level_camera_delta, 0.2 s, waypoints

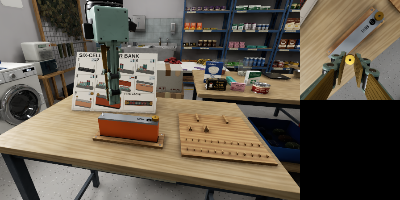R -117 186 466, -1 100 1, 46 2 -89, 22. Base. Camera 363, 0 40 92, 100 -1 0

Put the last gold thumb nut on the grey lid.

R460510520501487500478 B500500500
